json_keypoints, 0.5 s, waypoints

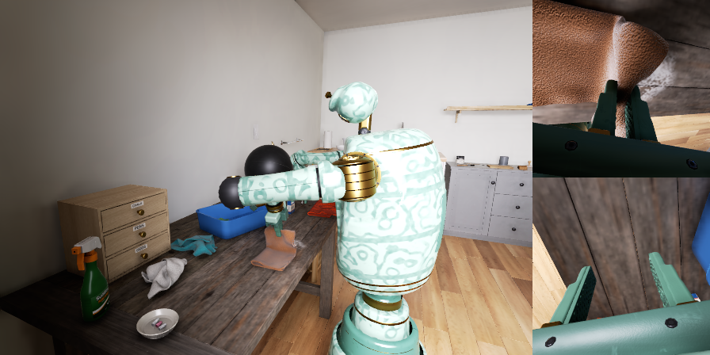R 428 -376 141, -1 0 -100, 100 0 -1, 58. L 400 -53 93, 0 -37 -93, 2 -93 37, 11. Base. Camera -25 981 539, 42 -89 -19, -91 -42 0
{"right": {"points": [429.4, -376.3, 261.1, 388.6, -376.3, 141.6, 467.1, -376.6, 140.5]}, "left": {"points": [400.5, -8.8, 204.7, 400.3, -67.3, 98.8, 399.6, -38.9, 87.5]}, "base": [0.0, 0.0, 0.000]}

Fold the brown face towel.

{"right": {"points": [429.3, -376.2, 261.0, 388.5, -376.3, 141.5, 467.0, -376.6, 140.5]}, "left": {"points": [399.3, 84.5, 168.4, 399.7, 3.2, 79.0, 399.2, 26.4, 62.4]}, "base": [0.0, 0.1, 0.000]}
